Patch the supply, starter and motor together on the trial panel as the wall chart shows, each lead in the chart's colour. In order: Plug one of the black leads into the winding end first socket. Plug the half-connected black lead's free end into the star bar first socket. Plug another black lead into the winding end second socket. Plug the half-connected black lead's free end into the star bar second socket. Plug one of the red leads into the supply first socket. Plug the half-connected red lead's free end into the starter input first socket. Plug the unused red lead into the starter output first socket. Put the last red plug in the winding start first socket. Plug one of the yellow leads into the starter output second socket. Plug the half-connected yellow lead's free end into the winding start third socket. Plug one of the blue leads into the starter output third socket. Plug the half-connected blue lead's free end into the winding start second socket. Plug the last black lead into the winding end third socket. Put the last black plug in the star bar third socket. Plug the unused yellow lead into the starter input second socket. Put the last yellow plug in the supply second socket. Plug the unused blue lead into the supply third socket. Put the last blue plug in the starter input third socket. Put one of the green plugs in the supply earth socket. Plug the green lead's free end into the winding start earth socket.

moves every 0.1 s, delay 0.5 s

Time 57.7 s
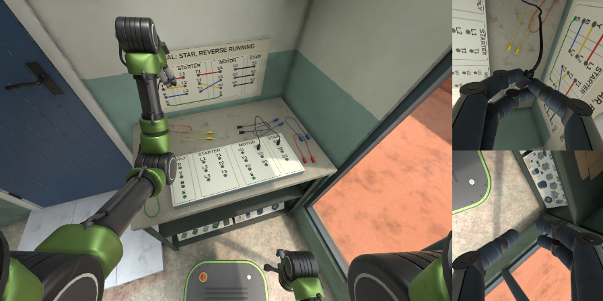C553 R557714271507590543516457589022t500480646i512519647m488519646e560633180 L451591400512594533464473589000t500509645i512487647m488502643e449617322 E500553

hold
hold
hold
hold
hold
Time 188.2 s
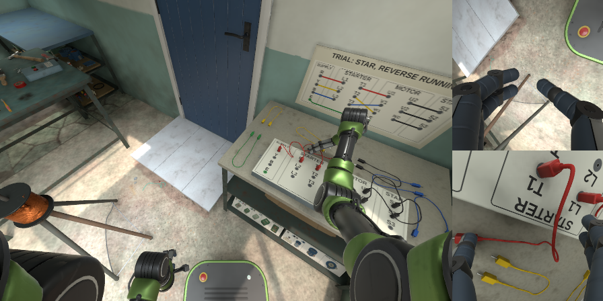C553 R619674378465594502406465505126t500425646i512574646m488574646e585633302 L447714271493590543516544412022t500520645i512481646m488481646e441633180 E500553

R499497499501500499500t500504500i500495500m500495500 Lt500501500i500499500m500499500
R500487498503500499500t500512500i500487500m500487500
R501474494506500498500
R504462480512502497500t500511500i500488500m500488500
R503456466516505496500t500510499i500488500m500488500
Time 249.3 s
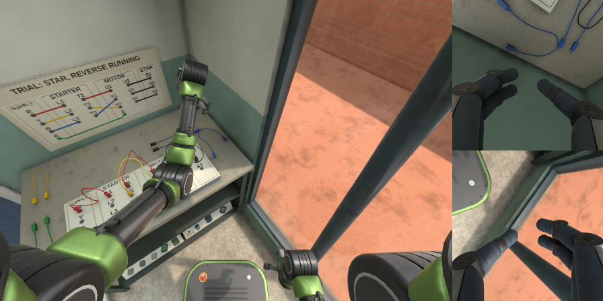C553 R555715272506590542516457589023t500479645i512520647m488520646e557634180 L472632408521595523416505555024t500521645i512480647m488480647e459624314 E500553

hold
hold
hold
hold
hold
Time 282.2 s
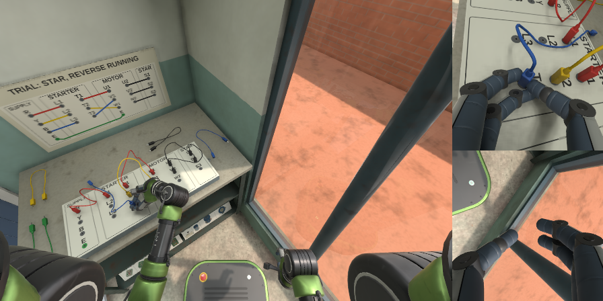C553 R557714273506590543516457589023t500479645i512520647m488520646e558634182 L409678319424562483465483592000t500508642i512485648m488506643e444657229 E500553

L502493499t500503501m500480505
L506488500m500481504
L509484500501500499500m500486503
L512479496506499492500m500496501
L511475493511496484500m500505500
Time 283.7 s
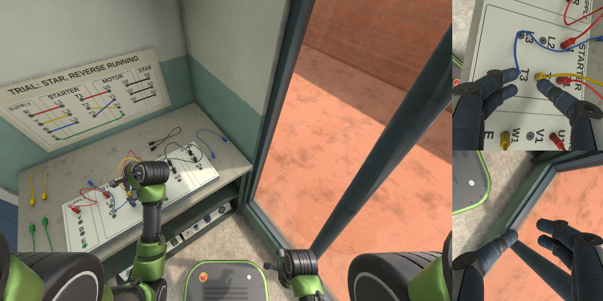C553 R557714273506590543516457589023t500479645i512520647m488520646e559634182 L407661325456588482436483574023t500520646i512480647m488480647e446658247 E500553

L504476504507491516500
L498483504506491515500t500501500m500499500
L498491502504493510500
hold
hold
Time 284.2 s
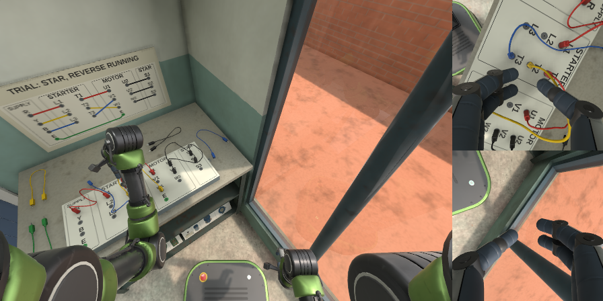C553 R557714273506590543516457589023t500479645i512520647m488520646e559634181 L407648330479595478417495556023t500520646i512480647m488481647e443654270 E500553

L500499499
hold
hold
R500498499 L500498499
R500494499e500494500 L500494499e500495499
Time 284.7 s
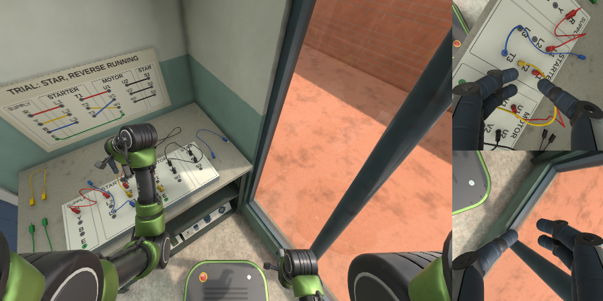C553 R557714273506590543516457589023t500479645i512520647m488520646e559634181 L407641331466592482414477546024t500521646i512480647m488480647e445654272 E500553

R500487499e500487500 L500487499e500488499
R500479500e500479500 L500479499e500479499
R500472500e500474500 L500472499e500474500
R500466500e500471499 L500465499e500470504
R500466500e500470499 L500465499e500470503
R500467499e500470499 L500467500e500470502
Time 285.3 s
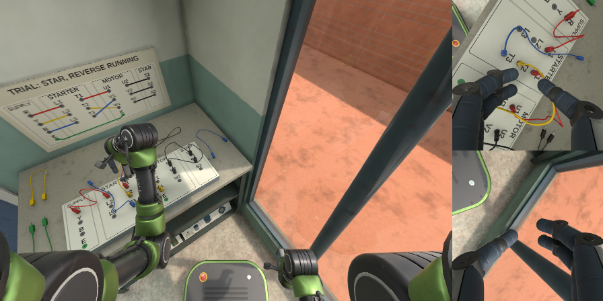C553 R557714273506590543516457589023t500479645i512520647m488520646e559635181 L407641331465592482414476546024t500521646i512480647m488480647e445655272 E500553

R500470499e500470500 L500469499e500471500
R500470499e500470500 L500470499e500471499
R500470499e500470500 L500470499e500470499
R500470499e500470500 L500470499e500470499
R500470499e500470500 L500470499e500470499
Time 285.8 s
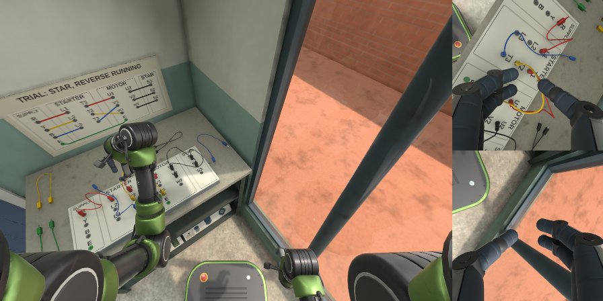C553 R557713273506590543516457589023t500479645i512520647m488520646e559635181 L407640331465592482414476546024t500521646i512480647m488480647e445655273 E500553

R500470499e500470500 L500469499e500470500
R500470500e500470500 L500469499e500470500
R500470500e500470500 L500470500e500470499
R500470500e500470500 L500470500e500470499
R500471499e500470500 L500471499e500470498
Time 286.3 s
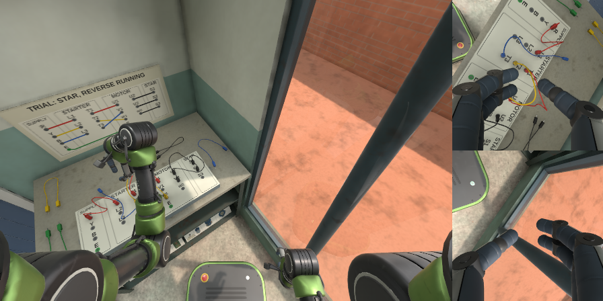C553 R557713273506590543516457589023t500479645i512520647m488520646e559635181 L407640331465592482414476546024t500521646i512480647m488480647e445655273 E500553

R500474499e500471501 L500473499e500471496
R500480499e500475501 L500479499e500476495
hold
R500494500
hold
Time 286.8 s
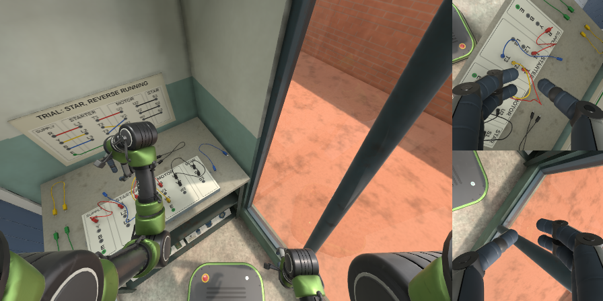C553 R557713273506590543516457589023t500479645i512520647m488520646e559635181 L407640332465592482414476546024t500521646i512480647m488480647e445655273 E500553

hold
hold
hold
L498501499504495499500
L495504499508488498500
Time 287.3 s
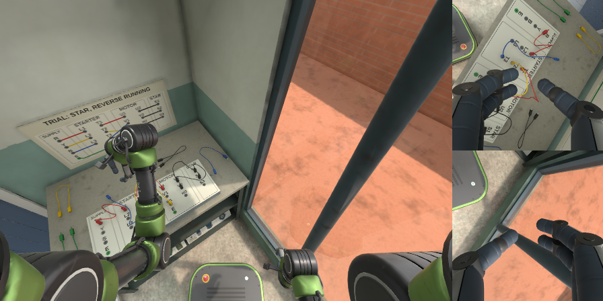C553 R557715273506590543516457589023t500479645i512520647m488520646e559635181 L407641332465592482414476546024t500521646i512480647m488480647e445654272 E500553

L489510501513480497500
R500499499 L482517503517473497500
L470529506519466497500
L459540507520461497500
L449551507520459497500
L444558508519460498500
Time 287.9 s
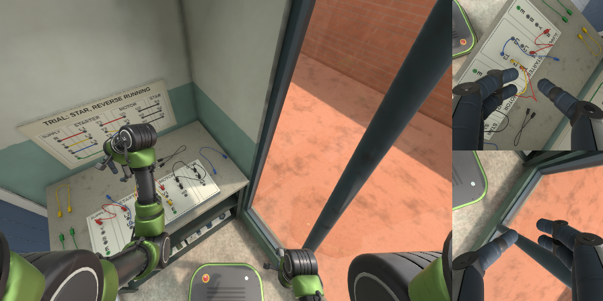C553 R557714273506590543516457589023t500479645i512520647m488520646e559634181 L406642332467593484411475539024t500521646i512480647m488480647e444654272 E500553

L441562508519462499500
L441563508518464499500
L441564508518465500500
L442565507519466500500
L443566507519466500500
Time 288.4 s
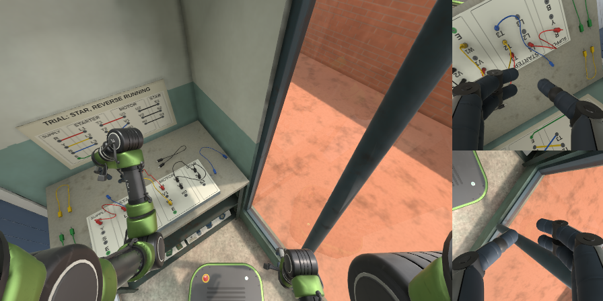C553 R557714273506590543516457589023t500479645i512520647m488520646e559634181 L393656334476597495404476489024t500521646i512480647m488480647e441654271 E500553

L445567507520465500500
L448568507522463500500
L451566507523461500500
L460559506522462499500
L469549505519465499500
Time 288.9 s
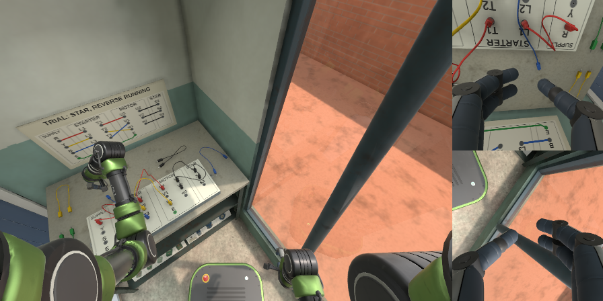C553 R557714273506590543516457589023t500479645i512520647m488520646e559634181 L368683338477597508423487437024t500521646i512480647m488480647e433653271 E500553

L480537504515471499500
L488526503511477500500
L494515502507485500500
hold
hold
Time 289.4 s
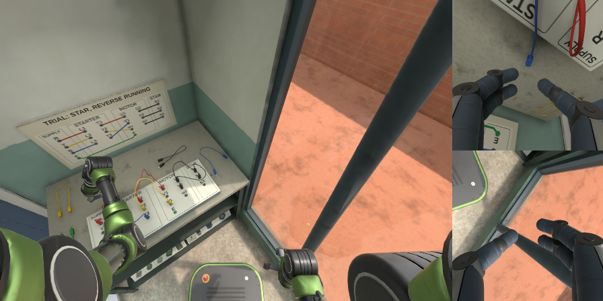C553 R557714273506590543516457589023t500479645i512520647m488520646e559634181 L351706341471594521458507410024t500521646i512480647m488480647e426651274 E500553

hold
hold
hold
hold
hold
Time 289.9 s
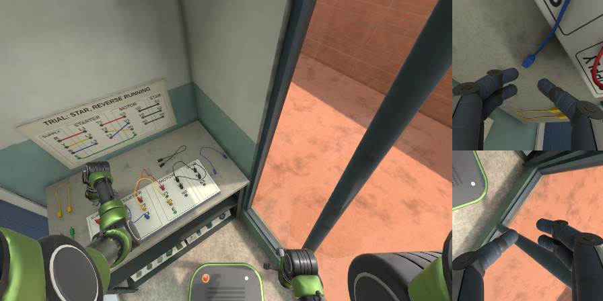C553 R557714273506590543516457589023t500479645i512520647m488520646e559634181 L347714342466591524482519404024t500521646i512480647m488480647e421648278 E500553

L501498499
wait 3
L499507501
L497516504500501500500
L495523506
L494526506
L494525505
L495523504
L497519502
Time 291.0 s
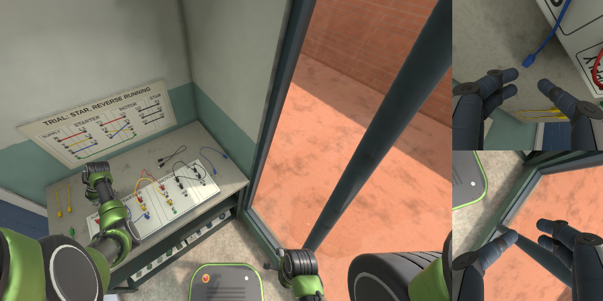C553 R557714273506590543516457589023t500479645i512520647m488520646e559634181 L347715343466591524482519404024t500521646i512480647m488480647e421648278 E500553

L498514501
L499508500
hold
hold
L501500499499500500500t500495500i500505500m500505500
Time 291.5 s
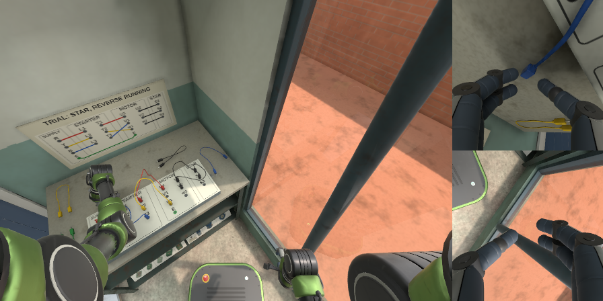C553 R557714273506590543516457589023t500479645i512520647m488520646e559634181 L345724345466591524481519404024t500521646i512480647m488480647e417645283 E500553

Lt500494500i500506500
Lt500494500i500506500m500505500
Lt500494500i500506500m500506500
Lt500494500i500506500m500506500
R501500499 Lt500494500i500506500m500506500
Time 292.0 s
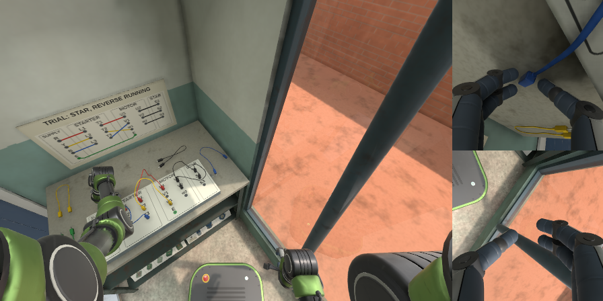C553 R557714273506590543516457589023t500479645i512520647m488520646e559634181 L344728345466591525481519404024t500521646i512480647m488480647e415643285 E500553

Lt500498499i500502499m500502499
Lt500486493i500511495m500511495
Lt500475485i500520489m500520490
Lt500468479i500527485m500527486
Lt500470481i500528484
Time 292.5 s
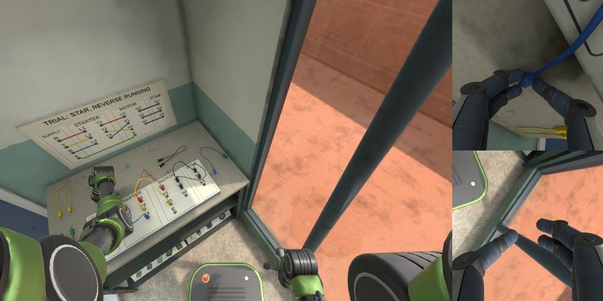C553 R557714273506590543516457589023t500479645i512520647m488520646e559634181 L344728345466591524481518403009t500514646i512488647m488486647e415643285 E500553

Lt500473483i500530483m500527485
L502502499t500475485i500533481m500519490
L501503499m500517491
hold
hold
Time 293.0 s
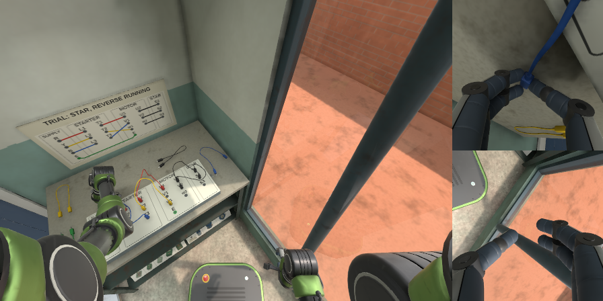C553 R557714273506590543516457589023t500479645i512520647m488520646e559634181 L344728345466591524481518404004t500508643i512488647m488488647e415643285 E500553

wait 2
L503495498496505500500
L506486496492511500500
L511473494486519499500
L516460491481524499500i500534480m500513494
L524449487475529499500
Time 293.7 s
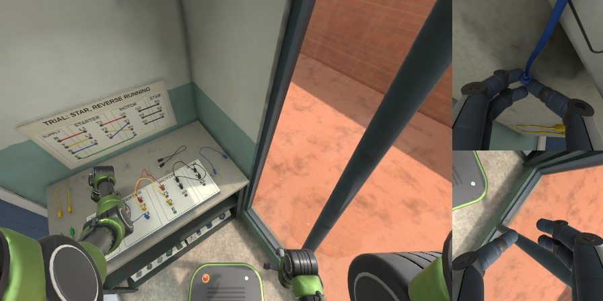C553 R557714273506590543516457589023t500479645i512520647m488520646e559634181 L343728346466591524481519404000t500507642i512487648m488494644e415643286 E500553

L531441483471532498500i500534479m500510495
L538437479468533497500
L543435476467533497500t500478487i500534480m500512493
L549437473466532497500
L553439472466531496500
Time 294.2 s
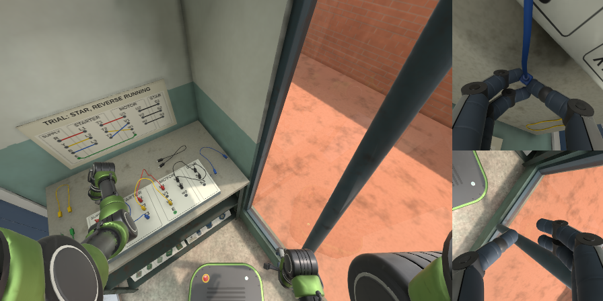C553 R557714273506590543516457589023t500479645i512520647m488520646e559634181 L347720344471594517463505407000t500507642i512487648m488498643e418645283 E500553

L559444472466530496500
L564449474465529495500
L569458479464530495500
L573466485464530494500
L577478496464531493500t500478488i500534479
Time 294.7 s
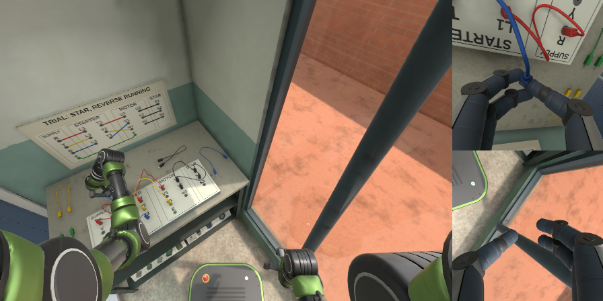C553 R557714273506590543516457589023t500479645i512520647m488520646e559634181 L362697335475596489427474436000t500506642i512487648m488501641e428650277 E500553

L579490507466531493500
L578505519470530494500
L575519528476527496500
L571531534482524498500
L566541536488521500500
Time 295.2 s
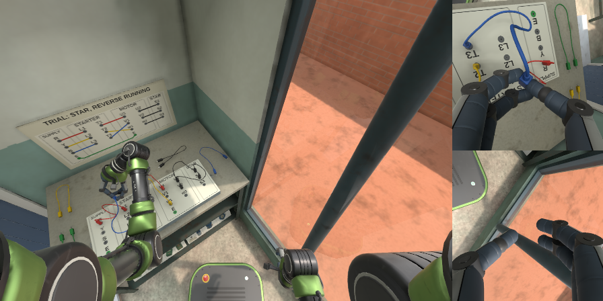C553 R557714273506590543516457589023t500479645i512520647m488520646e559634181 L389678327469584455408461491000t500506642i512487648m488502641e441654271 E500553

L561550534493520501500t500478488i500535478
L555556531497519502500
L546558524500517502500
L536556518502515502500
L525548511503512501500
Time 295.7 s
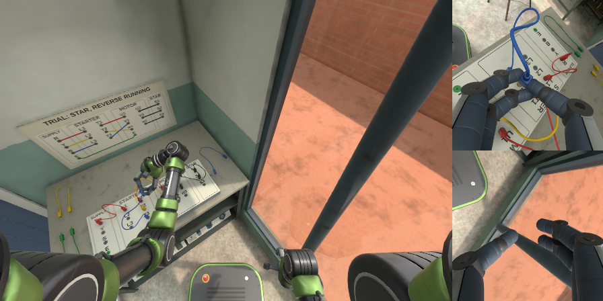C553 R557714273506590543516457589023t500479645i512520647m488520646e559634181 L414683335456569443410469532000t500507643i512487647m488502641e448653274 E500553

L517539507504510500500
L507527502
L499517500
L490508499t500479489i500535477
L484504498
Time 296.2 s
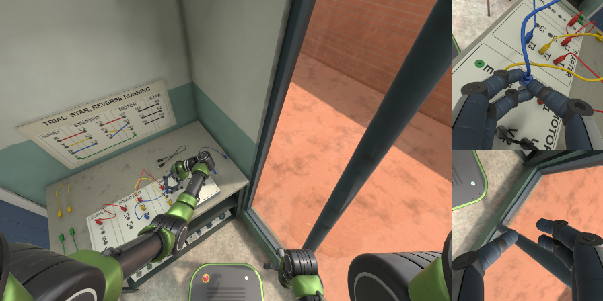C553 R557714273506590543516457589023t500479645i512520647m488520646e559634181 L432703346441565452422467553000t500507643i512487647m488502641e456649282 E500553

L481501498
L480500498
L482500498
L486499498
L491499498
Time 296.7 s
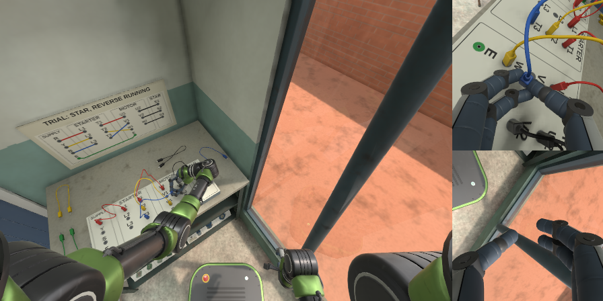C553 R557714273506590543516457589023t500479645i512520647m488520646e559634181 L434712347438566458425466557000t500507643i512487647m488502641e459648284 E500553

L495499499
hold
hold
hold
hold
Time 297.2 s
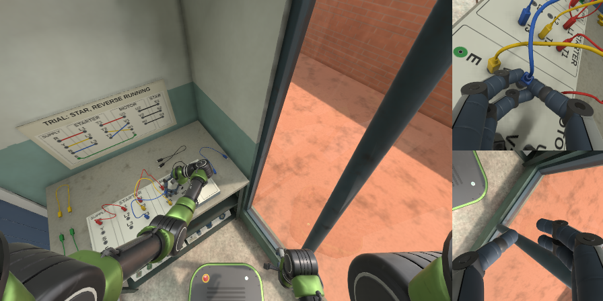C553 R557714273506590543516457589023t500479645i512520647m488520646e559634181 L427713347438566458425466557000t500508643i512488647m488502641e456650282 E500553

hold
hold
L499500498
hold
hold
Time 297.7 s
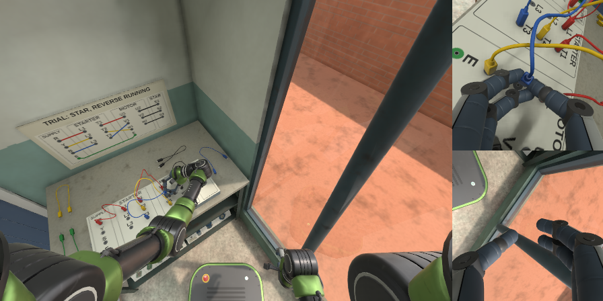C553 R557714273506590543516457589023t500479645i512520647m488520646e559634181 L426713347438566458425466557000t500508643i512488647m488503641e455650282 E500553

Li500535477
hold
hold
L499499500499500496500
L498500500499500491500
L497500500498501487500
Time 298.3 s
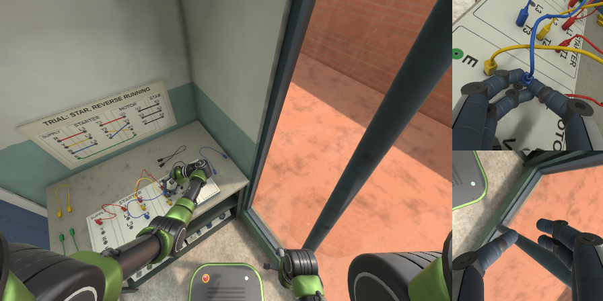C553 R557714273506590543516457589023t500479645i512520647m488520646e559634181 L426713346438566458425466557000t500508643i512488647m488503641e455650281 E500553

L497500499498501485500
L497500500499501484500
L497500500499501485500t500479490i500535476
L497502500499501489500
L498503499
L499505499500500497500t500477488
L500506499
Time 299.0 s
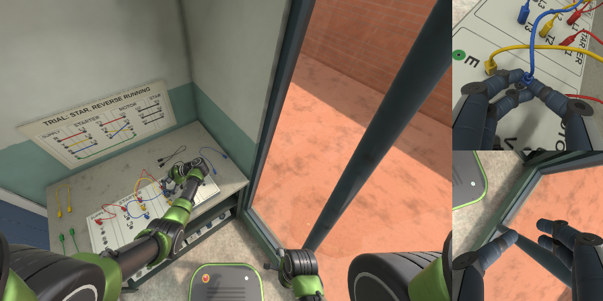C553 R557714273506590543516457589023t500479645i512520647m488520646e559634181 L425713346445572457423475558000t500508643i512488647m488503641e454651279 E500553

L500507499
L500507500
L500507499
hold
Lt500475486i500532479
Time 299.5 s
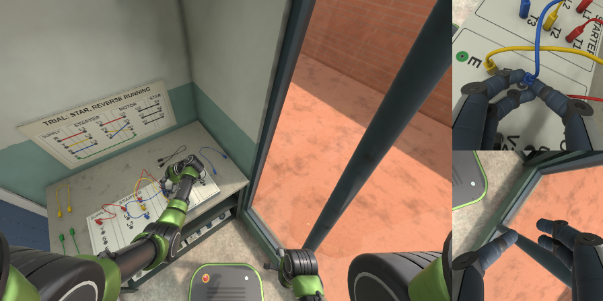C553 R557714273506590543516457589023t500479645i512520647m488520646e559634181 L425714347455578457421487559000t500509645i512489646m488504640e452652277 E500553

hold
hold
L499501497
L499496497
L499490497
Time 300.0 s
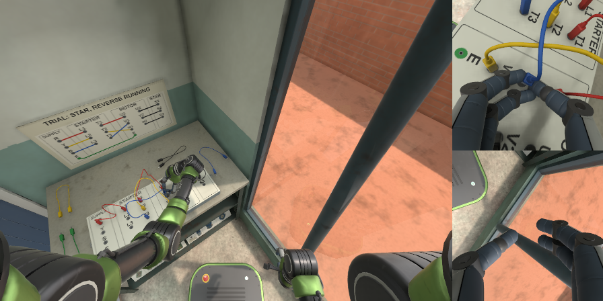C553 R557714273506590543516457589023t500479645i512520647m488520646e558634182 L425715348455578457420487559000t500510645i512490645m488504640e451652279 E500553

L499485498
L500485499
L500490499
hold
hold
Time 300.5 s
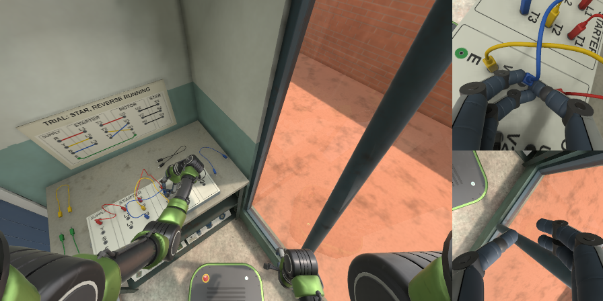C553 R557714273506590543516457589023t500479645i512520647m488520646e558634181 L425715347455578457420487559000t500509645i512489645m488504640e451652279 E500553

hold
L500501499505499502500
L500503498510498504500
L501505497514497505500
L501506497515496506500
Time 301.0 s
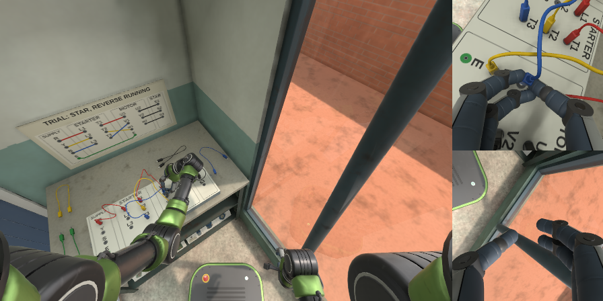C553 R557714273506590543516457589023t500479645i512520647m488520646e559634181 L425711347456579457420487559000t500509645i512489645m488504640e451652277 E500553

L500506497
L500507498
L500507499
L500507500501500500500
L500507499
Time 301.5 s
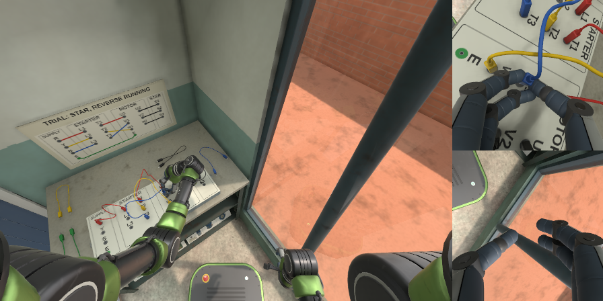C553 R557714273506590543516457589023t500479645i512520647m488520646e559634181 L425712347453581464420479556000t500509645i512489645m488504640e451653274 E500553

L500507499
hold
hold
hold
L499503499i500532480
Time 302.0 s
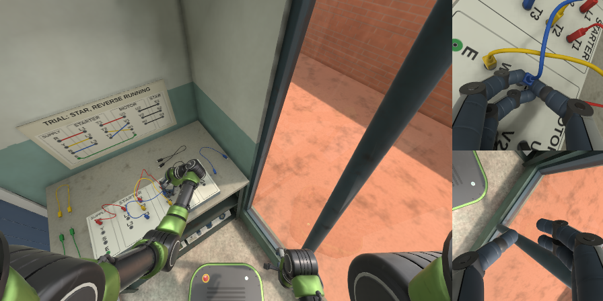C553 R557714273506590543516457589023t500479645i512520647m488520646e559634181 L425715346452582468419472552000t500509644i512489645m488504640e451654272 E500553

hold
hold
hold
hold
L499504498
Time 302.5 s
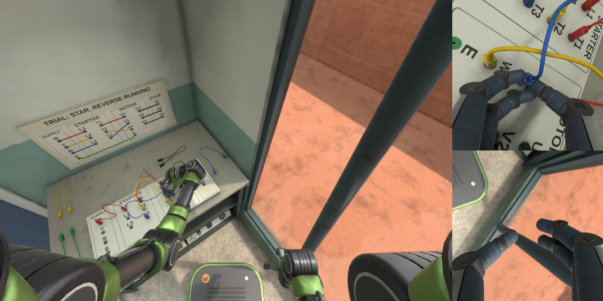C553 R557714273506590543516457589023t500479645i512520647m488520646e558634181 L425716347452582469419472552000t500509645i512489645m488504640e451654273 E500553

L499507498
L498509498
L498511497
L497512497
L497513497
L497512497
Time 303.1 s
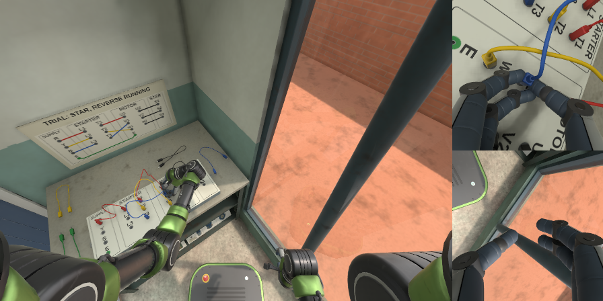C553 R557714273506590543516457589023t500479645i512520647m488520646e559634181 L425716347452582469419472552000t500509644i512489645m488504640e451654273 E500553

L497512497t500471481i500526489
hold
hold
hold
hold
